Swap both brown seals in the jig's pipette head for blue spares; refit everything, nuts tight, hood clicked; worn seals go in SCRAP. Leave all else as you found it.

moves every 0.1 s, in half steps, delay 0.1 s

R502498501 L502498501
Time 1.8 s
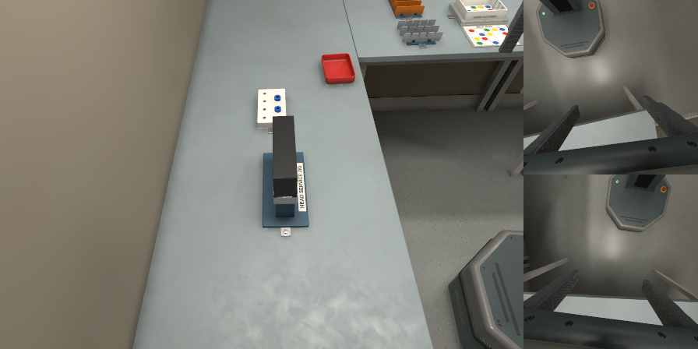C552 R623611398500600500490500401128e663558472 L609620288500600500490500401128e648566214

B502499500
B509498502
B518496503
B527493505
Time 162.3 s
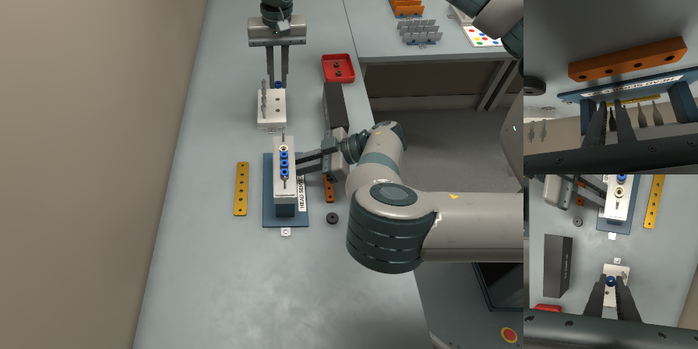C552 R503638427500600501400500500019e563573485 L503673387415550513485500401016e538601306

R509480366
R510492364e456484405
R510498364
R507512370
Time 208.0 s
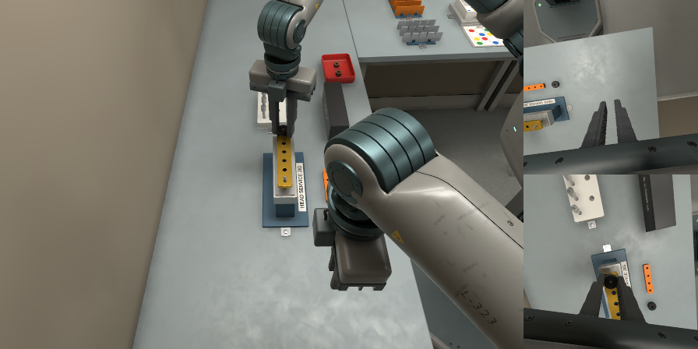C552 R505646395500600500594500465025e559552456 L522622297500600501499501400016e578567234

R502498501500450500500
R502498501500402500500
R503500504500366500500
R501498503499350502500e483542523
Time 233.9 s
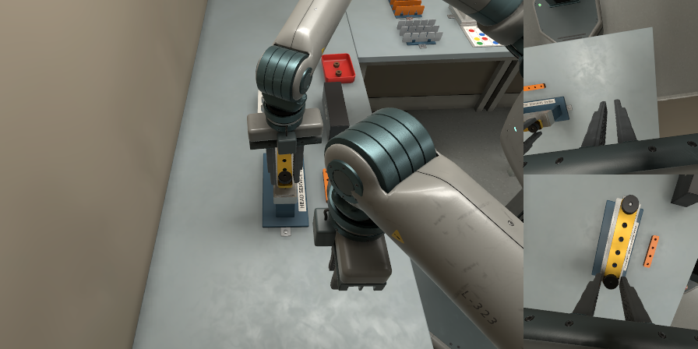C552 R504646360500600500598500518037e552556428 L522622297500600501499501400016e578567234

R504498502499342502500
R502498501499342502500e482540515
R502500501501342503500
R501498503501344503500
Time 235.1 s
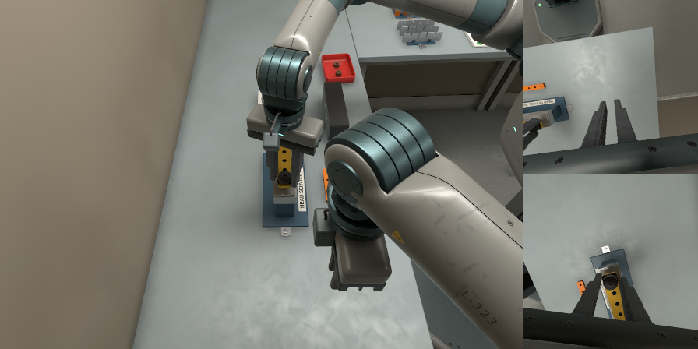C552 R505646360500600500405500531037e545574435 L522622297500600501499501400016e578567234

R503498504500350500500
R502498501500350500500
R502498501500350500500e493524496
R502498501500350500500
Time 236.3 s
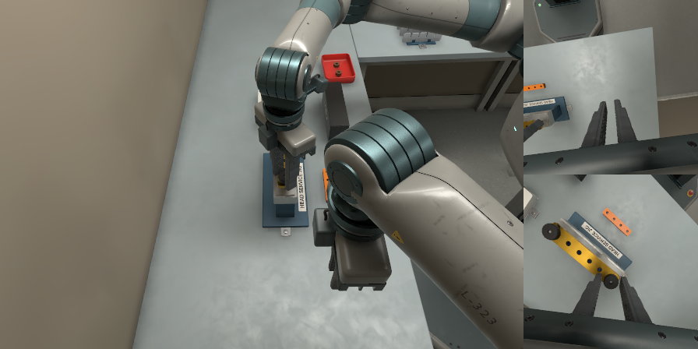C552 R504646360501600500561500421037e542585436 L522622297500600501499501400016e578567234

hold
hold
hold
R503498504499548502463
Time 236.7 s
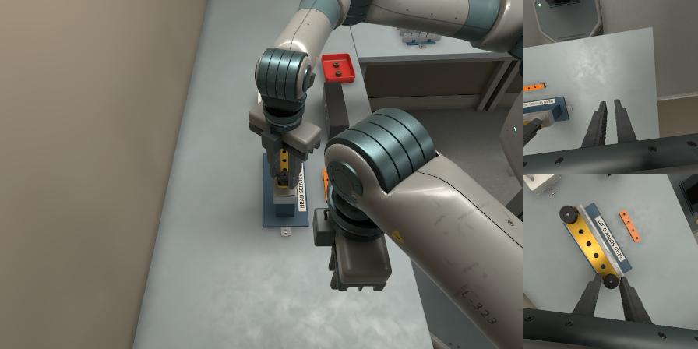C552 R504646360500600500577500436037e542586436 L522622297500600501499501400016e578567234

R504498502499594502500
R503498504500632500500
R504498502500646500500
R504498502500650500500e504484497
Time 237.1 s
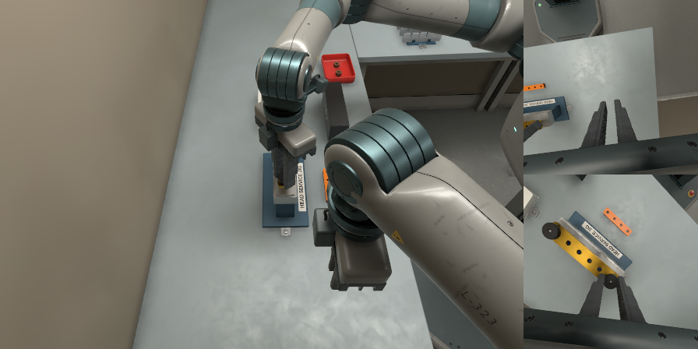C552 R504646360500600500545500411025e542585436 L522622297500600501499501400016e578567234

R504498502500650500500
R504498502500650500500
R504498502500650500500
R503498499500650500500e506478494
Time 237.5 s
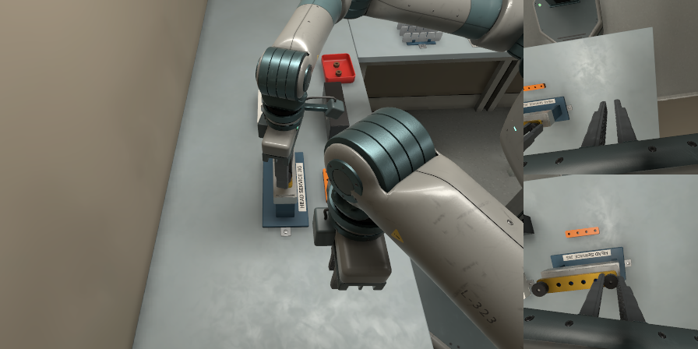C552 R504646360500600500463500407025e542582436 L522622297500600501499500400016e578567234

R503498499498650499500
R503498499498650499500
R503498499498650499500
R501498498498650499500
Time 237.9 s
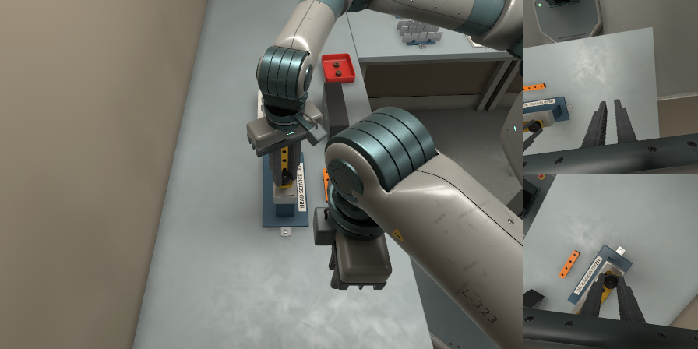C552 R505646360500600500406500467025e543578436 L522622297500600500499500400016e578567234

R501498498498650499500e508474490
R501498498498650499500
R500498500498650499500
R498498499498650499500
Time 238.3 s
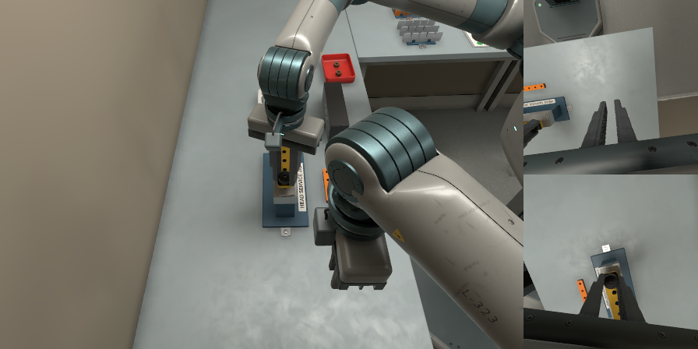C552 R505646360500600500413500549025e545573435 L522622297500600500499500400016e578567234

R498498499500650500500
R498498499499652502500e511468483
R498498499499654502500
R497498501499656502500
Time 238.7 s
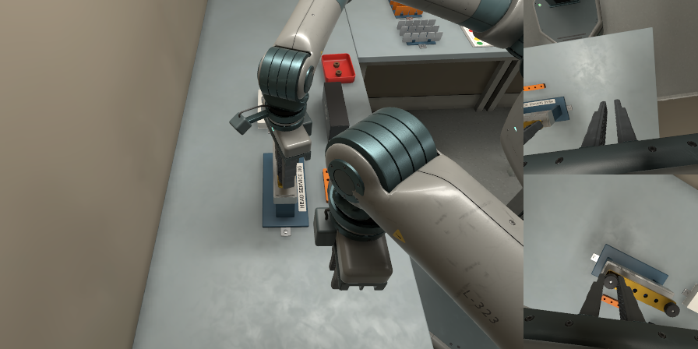C552 R505646360500600500480500598025e546568434 L522622297500600501499500400016e578567234

R497498501499656502500
R499498502500658500500
R499498502500658500500e517462473
R499498502500658500500
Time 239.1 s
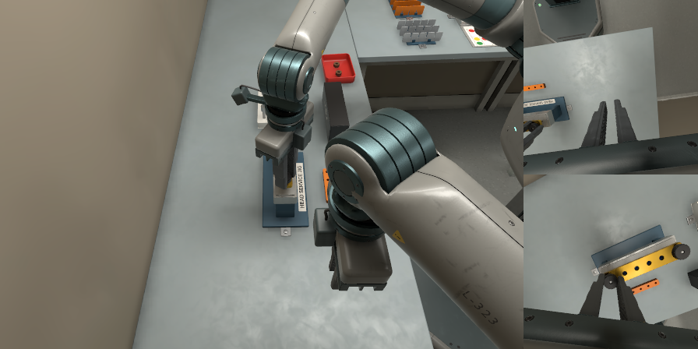C552 R505646360500600500563500577025e549562431 L522622297500600501499501400016e578567234

R499498502500658500500
R501498503500646500500
R501498503500604500500
R501498503500556500500
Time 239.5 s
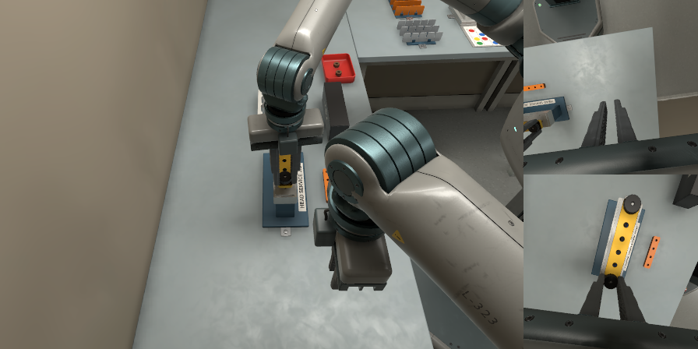C552 R505646360500600500600500500025e552555427 L522622297500600501499501400016e578567234

hold
hold
hold
R501498503500492500511
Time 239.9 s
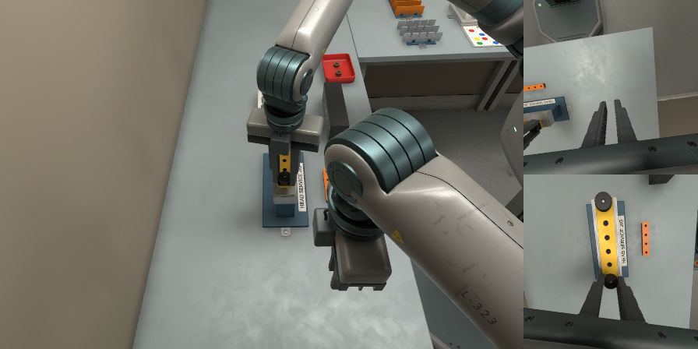C552 R505646360500600500597500476025e553553426 L522622297500600501499501400016e578567234

R501498503500450500500
R501498503500402500500
R501498503500366500500
R501498503500350500500
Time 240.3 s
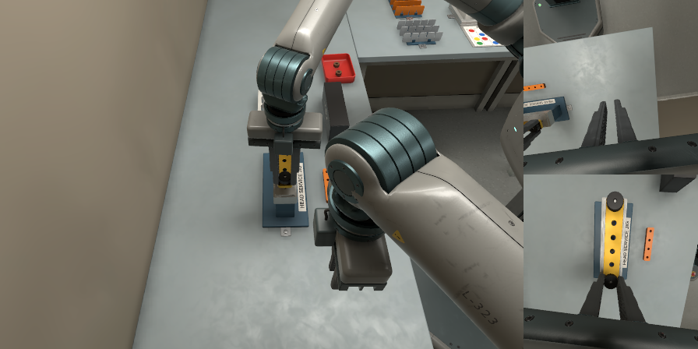C552 R505646360500600500600500498025e552555427 L522622297500600501499501400016e578567234

R501498503499344502500
R503498504499342502500
R504498502499342502500e482538515
R504498502500342500500
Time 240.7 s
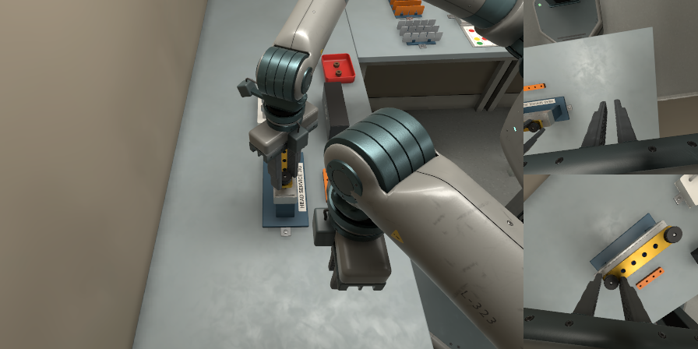C552 R504646360500600500566500575036e549562432 L522622297500600501499501400016e578567234

R502498501502346501500
R502498501499348502500
R502498501499350502500
R503498504500350500500
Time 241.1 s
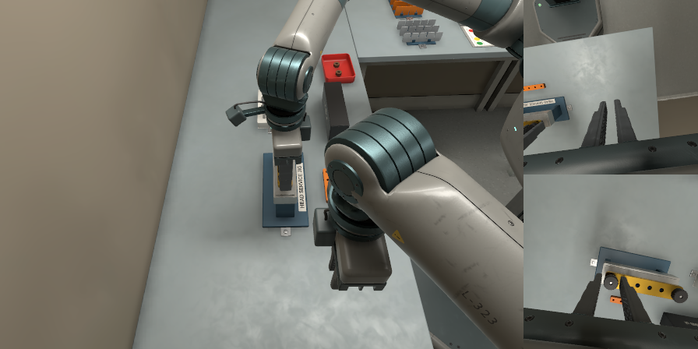C552 R504646360499600500484500599036e547568434 L522622297500600501499501400016e578567234

R504498502500350500500
R501498503500350500500e490532501
R502500501500350500500
R502498501499350502500
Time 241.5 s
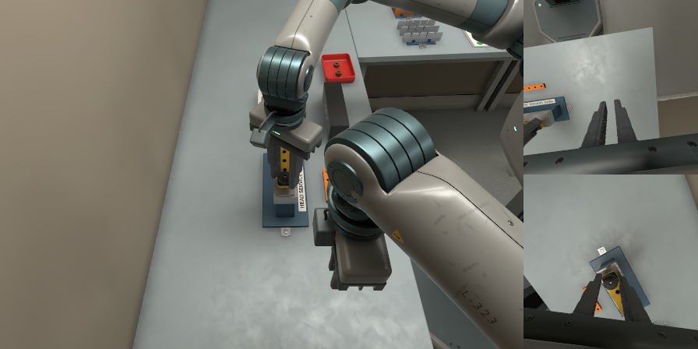C552 R505646360500600500415500553036e545574436 L522622297500600501499501400016e578567234

R504498502500350500500
R503498504500350500500
R502498501500350500500
R502500501500350500500e493526496
